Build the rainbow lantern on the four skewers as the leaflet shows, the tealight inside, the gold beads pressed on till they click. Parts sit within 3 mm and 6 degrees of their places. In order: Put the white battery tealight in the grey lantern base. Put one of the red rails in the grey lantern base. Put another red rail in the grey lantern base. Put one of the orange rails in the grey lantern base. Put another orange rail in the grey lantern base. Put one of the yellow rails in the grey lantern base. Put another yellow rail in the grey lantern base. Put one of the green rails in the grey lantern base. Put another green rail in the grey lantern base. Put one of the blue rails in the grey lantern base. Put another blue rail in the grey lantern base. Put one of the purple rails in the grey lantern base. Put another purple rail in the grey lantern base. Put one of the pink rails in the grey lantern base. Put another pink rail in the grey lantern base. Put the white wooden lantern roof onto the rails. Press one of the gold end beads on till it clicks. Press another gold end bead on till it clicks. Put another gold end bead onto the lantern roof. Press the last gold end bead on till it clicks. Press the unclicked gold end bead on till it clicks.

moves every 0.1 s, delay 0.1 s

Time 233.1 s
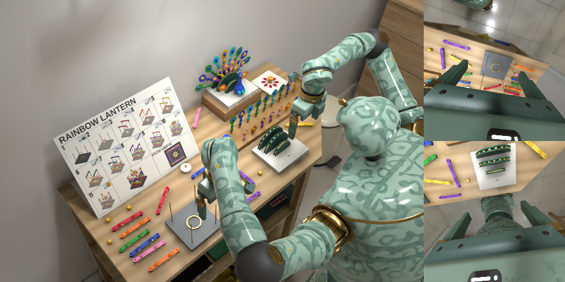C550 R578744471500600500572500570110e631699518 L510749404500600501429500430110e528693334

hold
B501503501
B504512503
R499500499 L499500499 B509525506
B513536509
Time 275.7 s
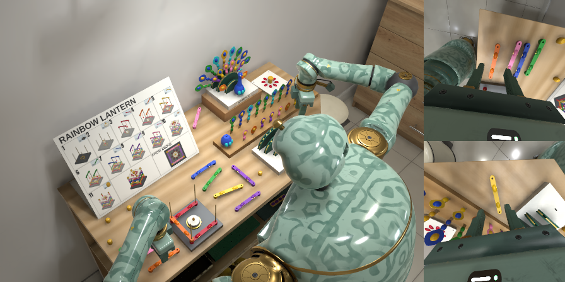C550 R588781522500600500505500400044e652719490 L468780383500600500438500579044e455727312

L500535500
L500534500
L500525500
L501514500
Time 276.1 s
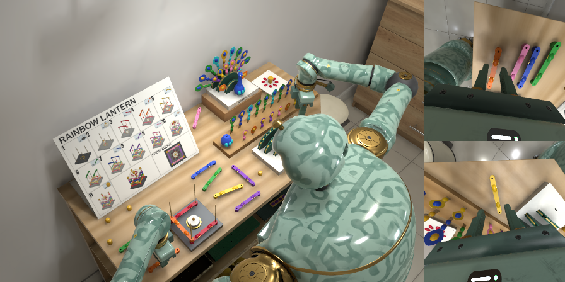C550 R588781522500600500505500400044e652719490 L468793383500600500438500579026e456733312

L500506500
L500502500
hold
hold
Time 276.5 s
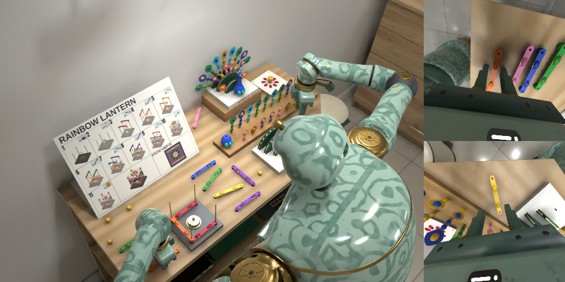C550 R588781522500600500505500400044e652719490 L468796383500600500438500579026e456735312

L500499499500499500474
hold
hold
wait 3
L500486501500501500500
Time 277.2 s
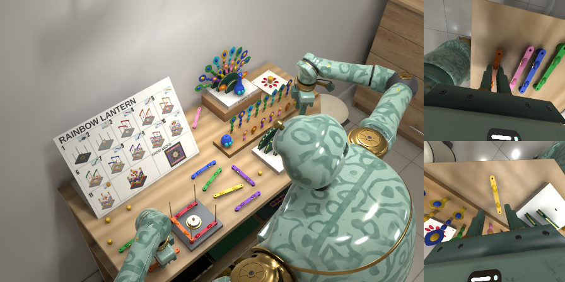C550 R588781522500600500505500400044e652719490 L468796383500600500437500578011e456735312

L500471504500503500500
L500462512500508500500
L499460521500513500500
L499462525499516500500
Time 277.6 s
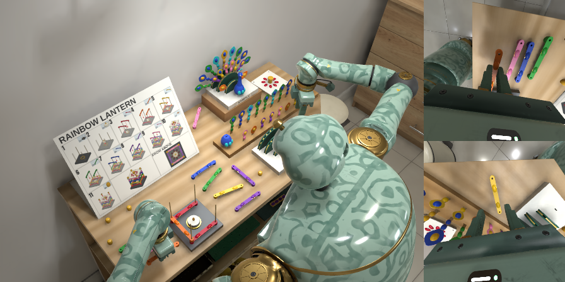C550 R588781522500600500505500400044e652719490 L468785386500600500442500582011e454730314

L501466525500518500500
L502468525500518500500
L503470524500518500500
L505471523500518500500e499489528
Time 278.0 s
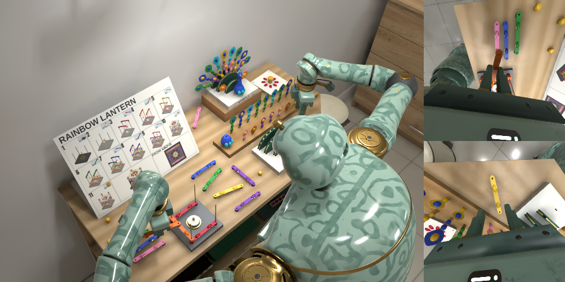C550 R588781522500600500505500400044e652719490 L468770397500600500466500594011e452723327

L507473521500518500500
L508477520501518500500
L509482519501517500500
L511490518500517500500
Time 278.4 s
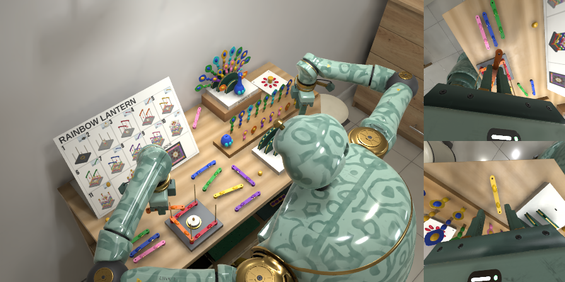C550 R588781522500600500505500400044e652718490 L471758407500600500493500600011e451718338

L513496517500518500500
L514499515500518500500
L515500514501518500500
L517500513501518500500
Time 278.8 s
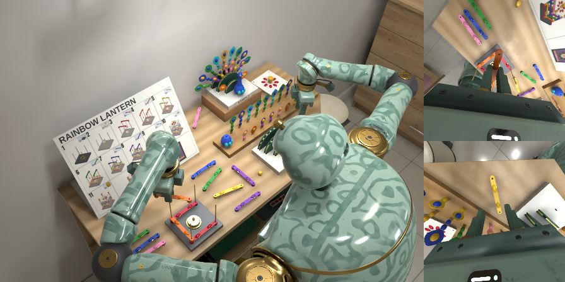C550 R588781522500600500505500400044e652718490 L476755414500600499520501598011e453717348

L519499512500517500500
L521499511500517500500
L521500510500518500500
L522500509500518500500
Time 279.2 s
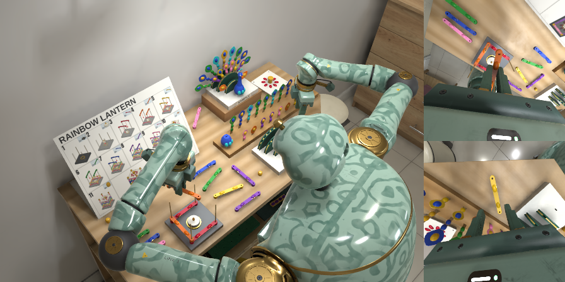C550 R588781522500600500505500400044e652718490 L484755420500600500546500589011e455719356

L523500508501517500500e507507518
L523501506501515500500e507508516
L520502504500513500500e506507514
L515508502500509499500
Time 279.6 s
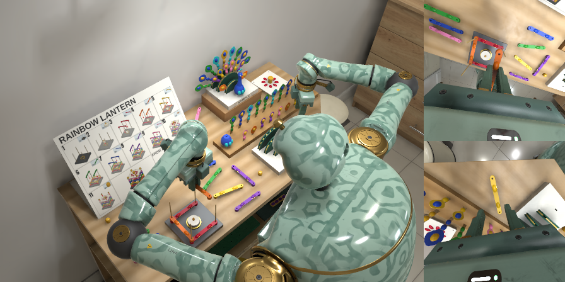C550 R588781522500600500505500400044e652718490 L494756424500600500567500574011e458721364

L510513501500506499500
L504510500500503500500
L501505500
L500502500
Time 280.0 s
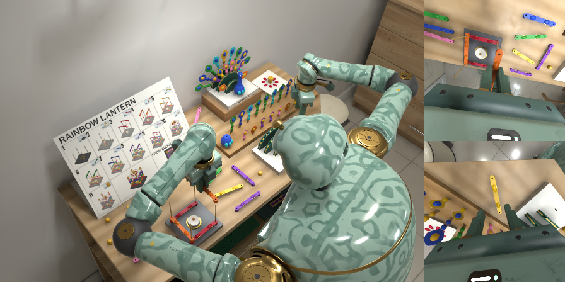C550 R588781522500600500505500400044e652719490 L499760424500600500575500566011e459726367

hold
hold
hold
L501502499
L501505499
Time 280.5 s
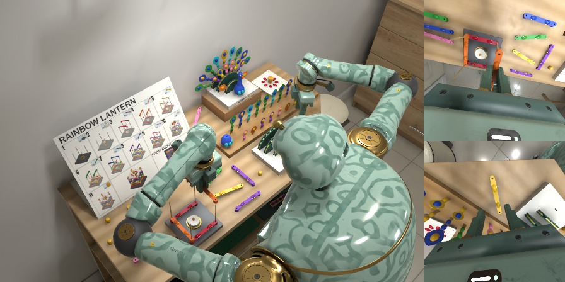C550 R588781522500600500505500400044e652719490 L499760425500600500575500567011e460726367

L500508499
L500510499
L500507500
hold
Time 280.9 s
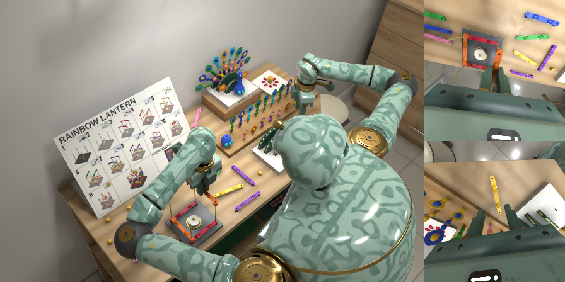C550 R588781522500600500505500400044e652719490 L499764424500600500575500567011e460729367

L501500500
hold
R500503499500500500482 L500501499
R501518496501501500500 L500508499
R501533493 L500517500
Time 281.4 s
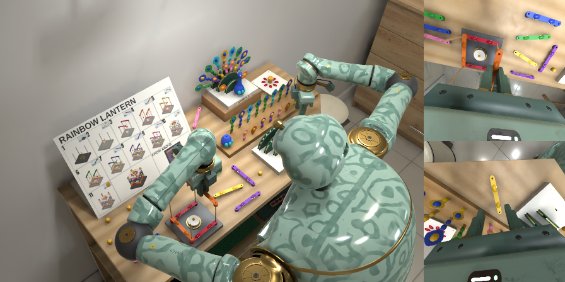C550 R588782522500600500505500400044e652719490 L499765424500600500575500567011e460730367

R501533494 L501527500
R500525498500500500500 L501535500e508534495
R500514500 L500538499e510539493
R500507499 L500537499
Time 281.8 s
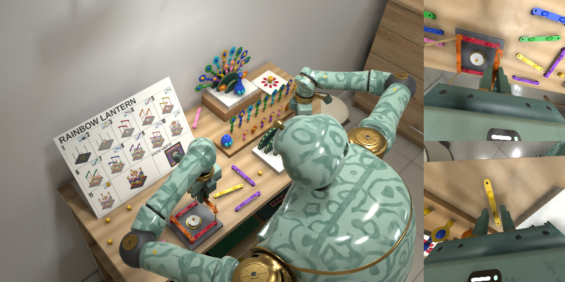C550 R588795520500600500504500400026e651720490 L499776424500600500575500567011e462740365

L501526500
L501513500
hold
L500501499
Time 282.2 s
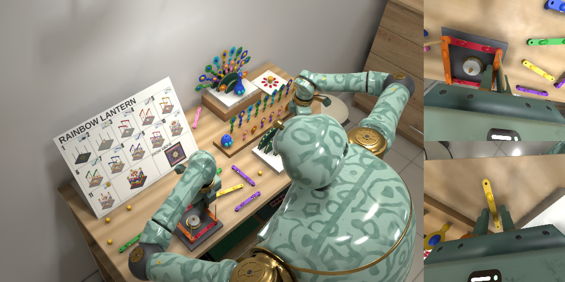C550 R588797520500600500504500400026e651720491 L499788424500600500575500567011e465751363

R500499500500500500474 L500500500500500500511
hold
hold
hold
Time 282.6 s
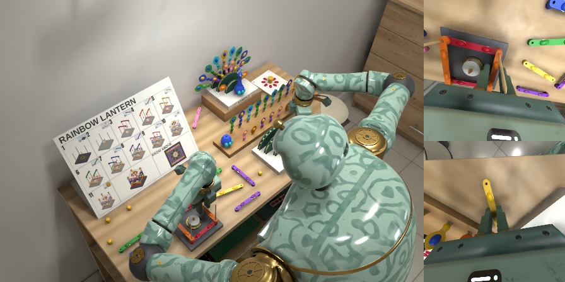C550 R588796520500600500504500400011e651720491 L499789424500600500575500567022e465752363

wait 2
R500485500 L500484499
R499468499 L500468499
R495457493500499500500 L499457497
R489453487499498500500 L497453493500498500500e487458501
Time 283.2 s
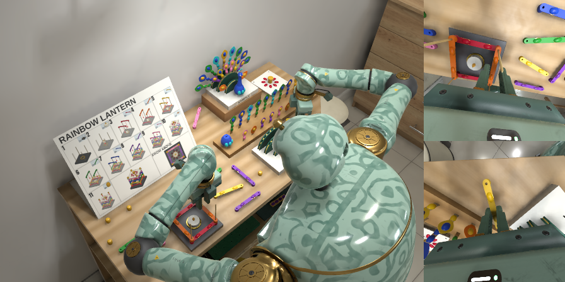C550 R588787519500600501504501400011e652719490 L499779424500600500575500566022e463745364

R481455481499496500500 L490456481500493500500e485461487
R473461475500495499500 L484464468500488500500
R466471469500494499500 L480471460500485500500
R462482465499493500500e473492516 L478477457499483500500
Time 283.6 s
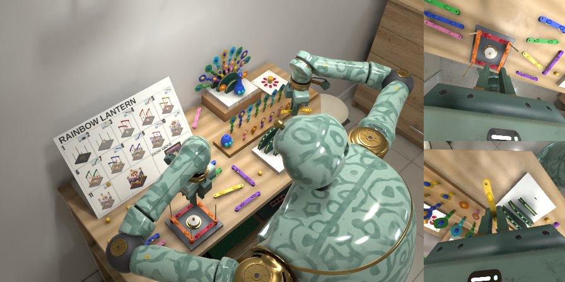C550 R578769511500600501510501401011e649717492 L494762414499600501566500576022e456728358

R461490463499493500500e467490517 L477487454499482499500
R461492462500492500500 L476497451499481499500
R460493462500492501500 L475506451499481500500
R460493462499493501500 L476511453499482500500
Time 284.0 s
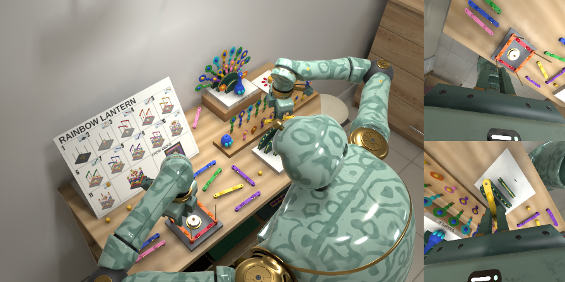C550 R561765495501600501522501402011e634714499 L483757394500600501542499591022e451721335

R461494462499493501500 L477517454499482500500
R460494463499492501500 L478520456499483500500
R459494462499492500500 L483517464500487500500
R460494462500493500500 L488511475500491501500
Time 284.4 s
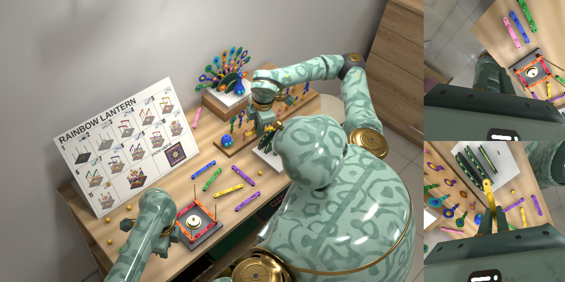C550 R543762479500600500533500405011e613711504 L473765375500600500518500598022e455723308

R461493463500493501500 L493505487499495501500
R461493463499492501500
R461494463499492501500
R460494462500493501500 L501500500500500500500
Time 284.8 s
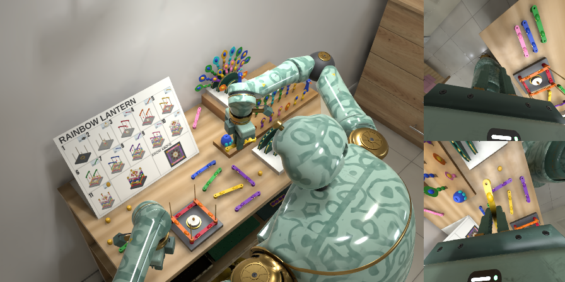C550 R526759462501600500543500410011e589708501 L471767370499600500511500599022e459724300

R460493462500493501500 L501500499
R460493463499492501500
R461495463499492501500
R461496463500493500500
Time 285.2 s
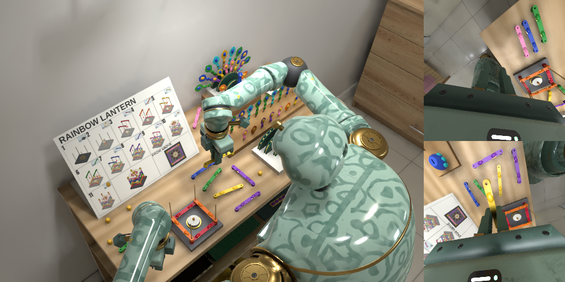C550 R508757446500600500554500416011e566705492 L471767370499600500511500599022e459724300

R460498464500493500500
R461500465500493501500
R465501468499493502500
R470502473499494502500
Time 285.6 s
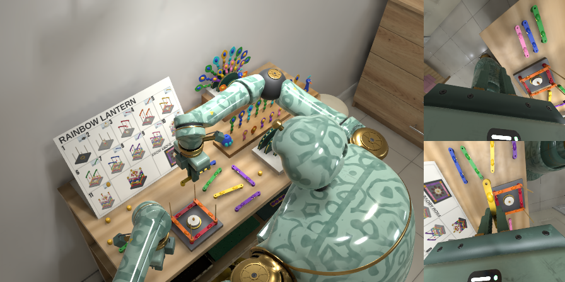C550 R491756430501600500562500422011e548704476 L471767370499600500511500599022e459724300

R479508481500496501500
R487513489500498501500
R493510496500499501500
R498505500
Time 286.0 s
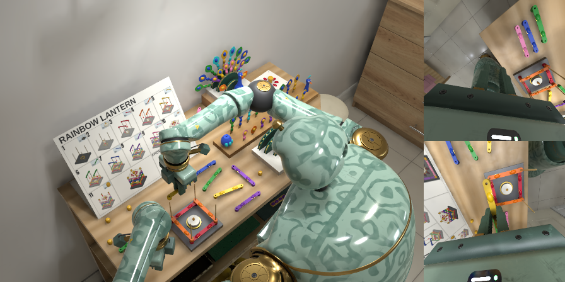C550 R483760422500600500566500425011e540705465 L471767370500600500511500599022e459724300

R500502500
hold
hold
R501502501
R501505501
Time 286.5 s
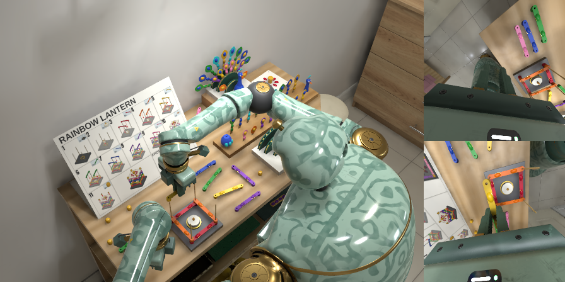C550 R482761422500600500566500425011e540706465 L471767370500600500511500599022e459724300

R501509500
R501511500
R501507500
hold
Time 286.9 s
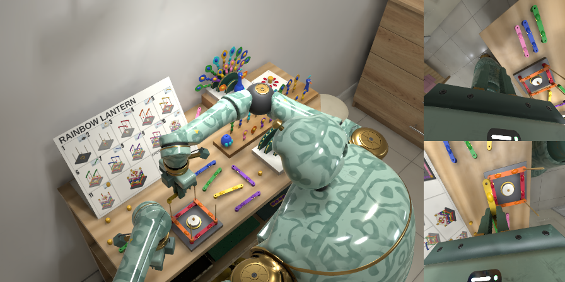C550 R482765423500600500567500425011e540709466 L471767370500600500511500599022e459724300

hold
R500508500
R500518500
R500525500
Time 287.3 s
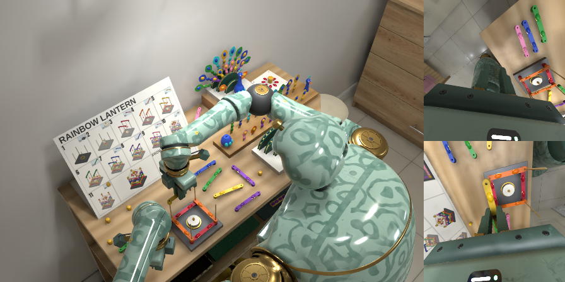C550 R482767423500600500566500425011e540710466 L471767370500600500511500599022e459724300

R500529500
R500531500
R500529500e500522499
R501521500
